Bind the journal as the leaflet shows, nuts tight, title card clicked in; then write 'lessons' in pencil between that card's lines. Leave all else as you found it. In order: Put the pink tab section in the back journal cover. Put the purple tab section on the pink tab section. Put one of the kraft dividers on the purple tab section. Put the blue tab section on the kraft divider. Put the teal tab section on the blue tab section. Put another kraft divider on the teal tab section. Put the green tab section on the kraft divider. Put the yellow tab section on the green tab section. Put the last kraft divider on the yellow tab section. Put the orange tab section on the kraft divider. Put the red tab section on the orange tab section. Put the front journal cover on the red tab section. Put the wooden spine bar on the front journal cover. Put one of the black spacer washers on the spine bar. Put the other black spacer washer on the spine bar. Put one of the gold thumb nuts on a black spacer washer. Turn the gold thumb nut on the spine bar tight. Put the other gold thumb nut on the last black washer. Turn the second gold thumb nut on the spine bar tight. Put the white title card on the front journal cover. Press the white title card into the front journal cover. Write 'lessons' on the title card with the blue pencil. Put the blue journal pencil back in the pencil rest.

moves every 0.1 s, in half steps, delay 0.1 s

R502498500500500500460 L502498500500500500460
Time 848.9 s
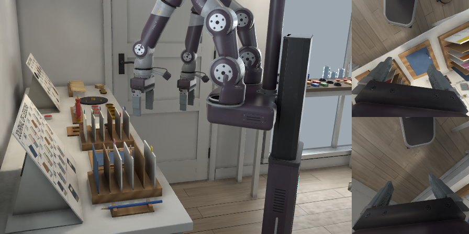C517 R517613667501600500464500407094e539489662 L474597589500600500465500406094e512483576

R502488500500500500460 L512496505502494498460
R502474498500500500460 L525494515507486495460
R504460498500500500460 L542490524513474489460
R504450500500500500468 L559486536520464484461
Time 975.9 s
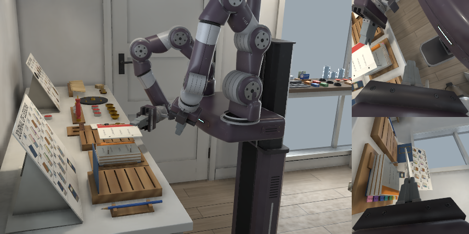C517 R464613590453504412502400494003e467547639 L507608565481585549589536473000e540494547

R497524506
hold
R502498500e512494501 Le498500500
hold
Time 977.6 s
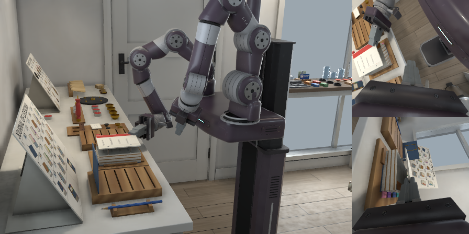C517 R462622592453505412500400494003e466554642 L507608565481585549589536473000e540494547

hold
hold
hold
R502500500508500503500
R502500500514500505500
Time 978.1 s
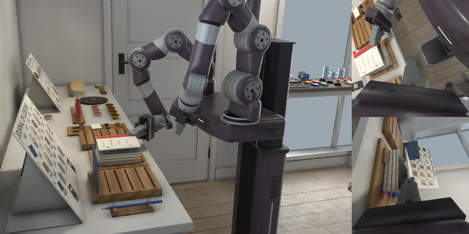C517 R462623592453505412500400494003e466555641 L507608565481585549589536473000e540494547

R502500498517500506500
R502500498517500506514
hold
hold
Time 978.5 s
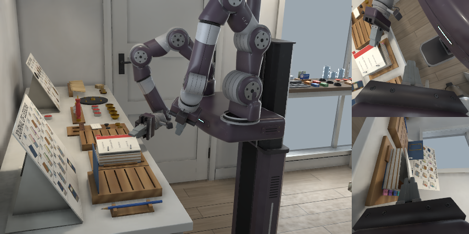C517 R462623591452514413504402482012e467551640 L507608565481585549589536473000e540494547

R502500500
hold
hold
R504498504
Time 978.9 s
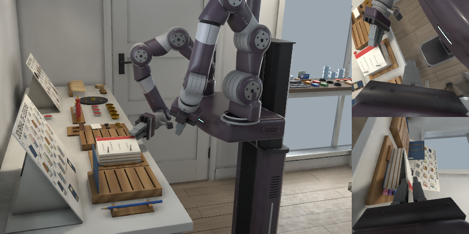C517 R463623591452514413505402481017e467550640 L507608565481585549589536473000e540494547

R510498517502496500500
R521496532502492500500
R530490539502488504500
R535484530503484510500
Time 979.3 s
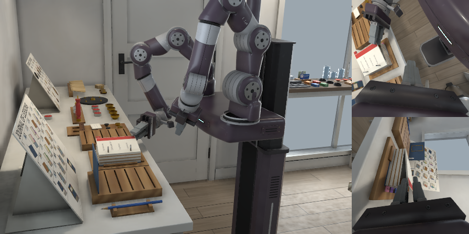C517 R465623595455515412505402481017e467550647 L507608565481585549589536473000e540494547

R534468498510476521500
R530450463515470532500
R526442440518466540500
R521442432520462544500
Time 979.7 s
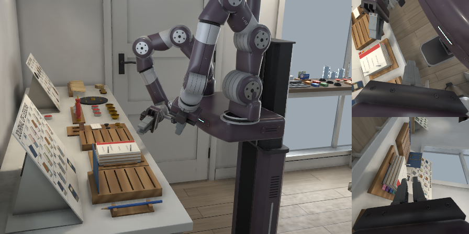C517 R471617595467516407523406476017e470542651 L507608566481585549589536473000e540494547

R505446430522462544500
R487452432520462544500
R471458433520460544500
R461462432520458542500
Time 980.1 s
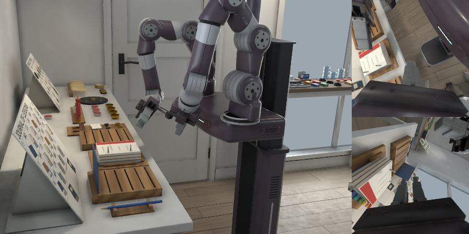C517 R472606580487524404558423473017e478523636 L507608565481585549589536473000e540494547

R451466431522458542500
R445472432522458542500
R441480434522460542500
R439488433522460544500
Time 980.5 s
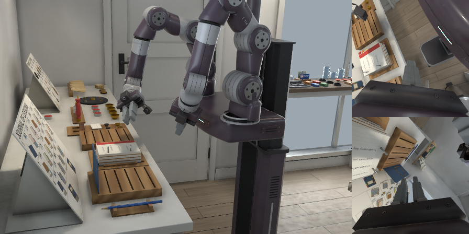C517 R461599566507538408585449485017e482513629 L507608565481585549589536473000e540494547

R437498433520460544500
R436510437520460542500
R436524441520462540500
R439532445520466538500
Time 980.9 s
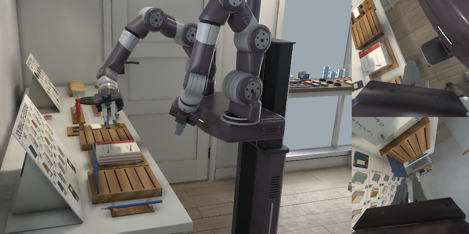C517 R447599552519556420597479508017e478515620 L507608565481585549589536473000e540494547

R452528457515474532500
R465522468510482523500
R482512484505490513500
hold
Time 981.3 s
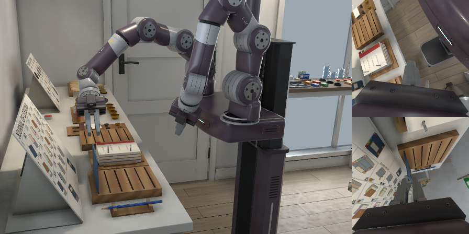C517 R436605542521570431596498528017e473524612 L507608565481585549589536473000e540494547

hold
hold
hold
R505510490
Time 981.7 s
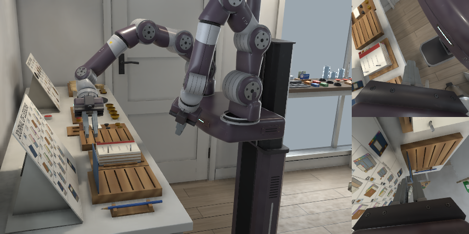C517 R436606542521570432596500529017e472525611 L507608565481585549589536473000e540494547

R508520479
R511528473
R511530469500500502500
R513530471
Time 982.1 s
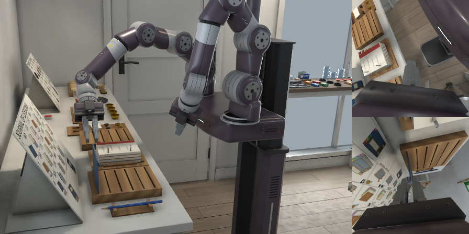C517 R437610538521570432596499529017e472528608 L507608565481585549589536473000e540494547

R511524475
R505514488
R504504498500500500483
hold
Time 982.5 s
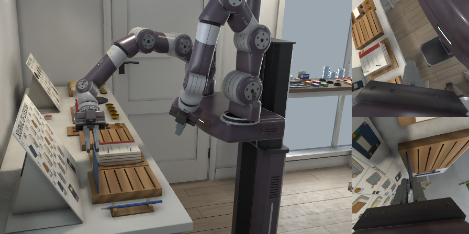C517 R438615532521571432596500529017e472533605 L507608565481585549589536473000e540494547

hold
hold
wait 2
R500494502
R500474502
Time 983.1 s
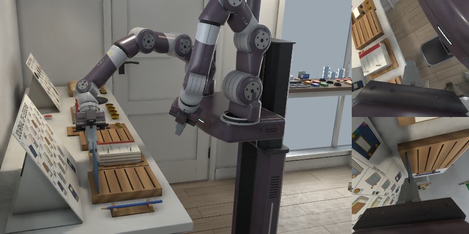C517 R438615533521571432596500529002e472533605 L507608565481585549589536473000e540494547

R502452502
R502438502
R502426502
R499410506500502498500
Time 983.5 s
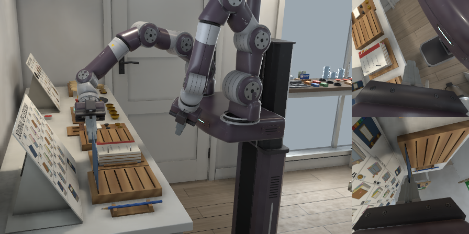C517 R438605533520571432596500529002e474527606 L507608565481585549589536473000e540494547

R499396514497504494500
R491396533490514483500
R480406556485524468500
R474424572480534458500
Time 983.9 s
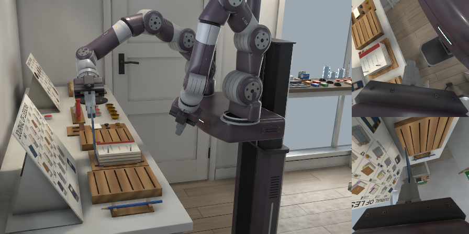C517 R437584537520566427598493521002e477517612 L507608565481585549589536473000e540494547

R478446576476538455500
R495472570474538455500
R511490566475538453500
R524506561477538453500
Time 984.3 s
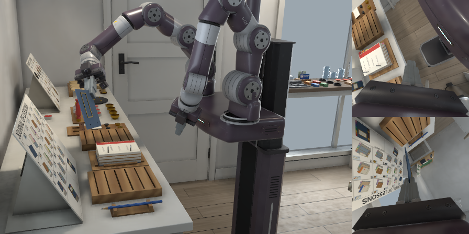C517 R434575552516545412593464498002e478510624 L506608565481585549589536473000e540494547

R534518560477538453500
R542528557477538453500
R549534555477538453500
R553540554477538453500
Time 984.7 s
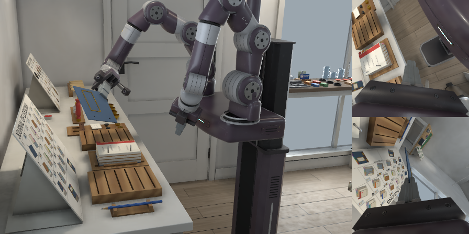C517 R442579565501525403572433483002e481508632 L507608565481585549589536473000e540494547

R555544552477538453500
R557550554475538453500
R557554554475538453500
R555558554476538455500
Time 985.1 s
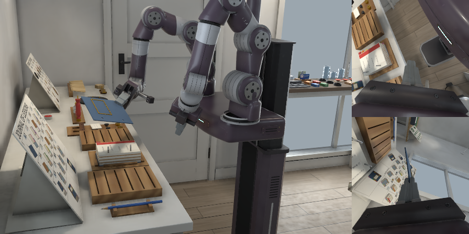C517 R454589576478510403540410481002e479513635 L507608565481585549589536473000e540494547

R549560551480534460500
R539558546483528468500
R529550535486520476500
R517548528490514481500
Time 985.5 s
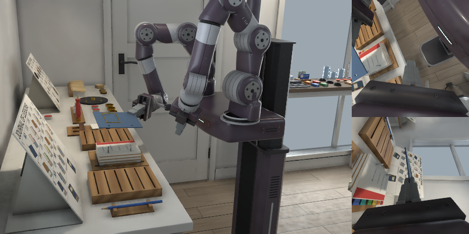C517 R463601586459505409511401489002e472529636 L507608565481585549589536473000e540494547

R510548523493510487500
R502550520497506492500
R494550516
R491548513
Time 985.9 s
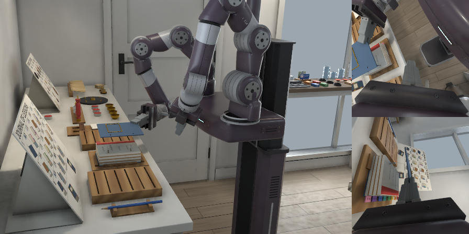C517 R464612591453505412502400494002e468543639 L507608565481585549589536473000e540494547

R493542511
R497524508
R500506502
hold
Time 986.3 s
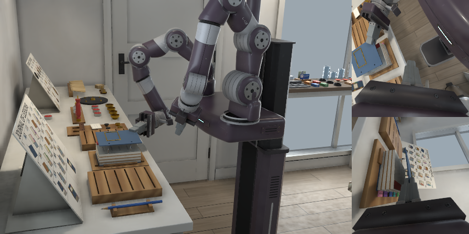C517 R463619592453505412502400493002e466552643 L506608565481585549589536473000e540494547

hold
hold
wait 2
R502500498498502500500
R502502496498502498500
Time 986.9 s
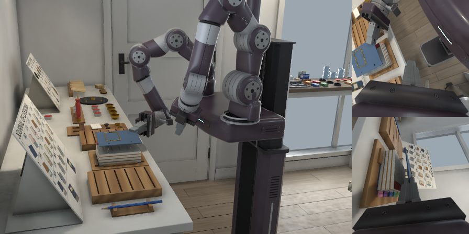C517 R463619592453505412502400493002e466552643 L507608565481585549589536473000e540494547

R503504494498502498500
R500506496
R500508500
R502508500
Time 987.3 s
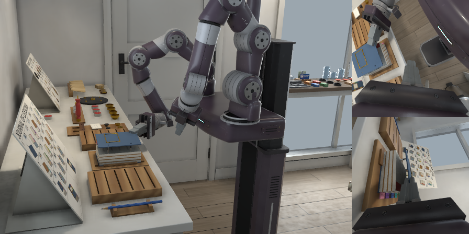C517 R463620591452505412500400494002e466553641 L507608565481585549589536473000e540494547

R502508500
R502508500
R502506500
hold
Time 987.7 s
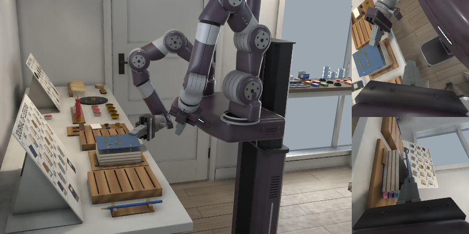C517 R463622591452505412500400494002e465556640 L507608565481585549589536473000e540494547

hold
hold
R502498500508498503500
R502496498514498505500
R504496498517500506500
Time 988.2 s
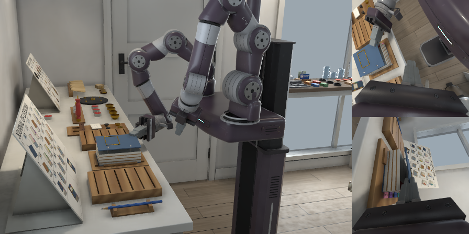C517 R463623591452506412501400492002e465555641 L507608565481585549589536473000e540494547

R504496498517500506515
hold
hold
hold
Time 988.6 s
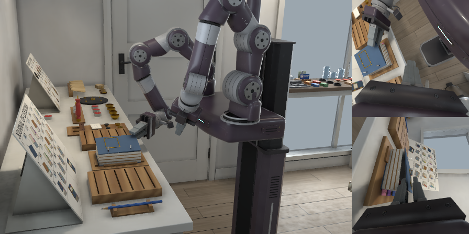C517 R463622591452514413505402482017e466550639 L507608565481585549589536473000e540494547

hold
hold
R504498502
R512498517500496500500
R521496534500494500500
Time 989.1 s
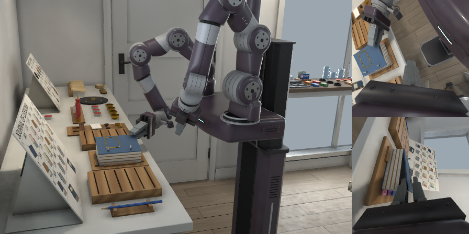C517 R463622591453514413504402482017e466550639 L507608565481585549589536473000e540494547

R523494549500492500500
R520490554500492500500
R504474559500498500500
R486458561500506500500
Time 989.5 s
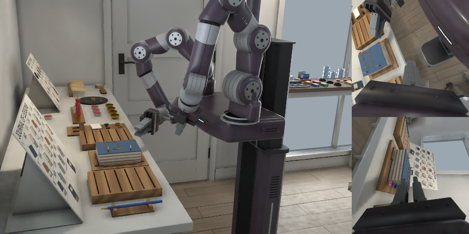C517 R468621602456514411505402482017e468549657 L507608566481585549589536473000e540494547

R479458552500508500500
R482464540500506500500
R490478521
hold
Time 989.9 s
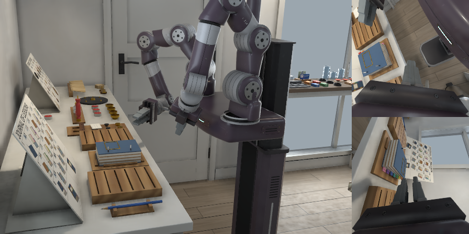C517 R464613612452515413504402481017e473539671 L507608566481585549589536473000e540494547

hold
R500500500
R500498500 L502498500
R502488500e506490499 L502488500e502490500
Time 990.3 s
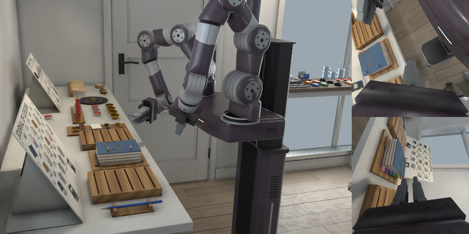C517 R464613612452515413504402481017e474538671 L507608565481585549589536473000e540494547

R502472500e508472497 L502474500e508476503
R502462500e506462497 L502462498e512470505
R502466498e502466498 L502466498e506470503
R502470498e500472498 L500470500e500470500
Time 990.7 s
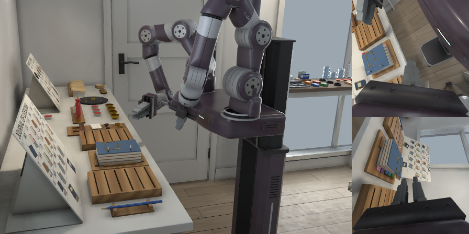C517 R464607613452515413504402481017e475533671 L507602565481585549589536473000e542490548

R500472500e500472500 L500472500e498472498
R500472500e500472500 L500472500e498472498
R502470500e498474502 L502472500e500472500
R502470500e498474502 L502472500e500472500
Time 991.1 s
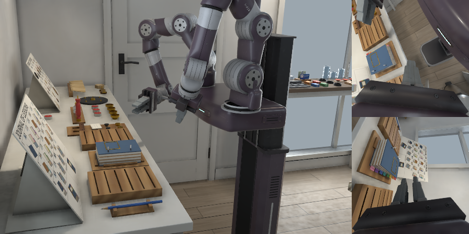C517 R463601612452515413504402481017e475527671 L507596566481585549589536473000e542484548

R502472500e500474500 L502472500e500472498
R500478500e498482500 L502478498e494476495
Re496494502 Le489486493
hold
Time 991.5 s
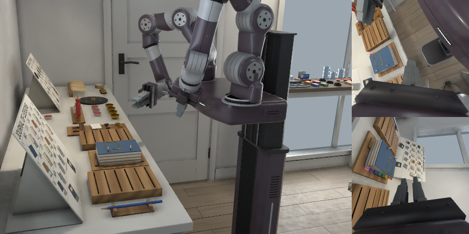C517 R464596613452514413504402481017e475521671 L507591565481585549589536473000e541478548

hold
hold
L502498500
R502500500502500500500
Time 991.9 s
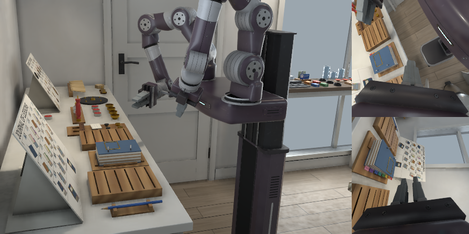C517 R463596613452514413504402481017e474521671 L507591565481585549589536473000e540477547

R494512503506502499500
R476532514516502498500
R457558526529504495500
R435578544541508492500
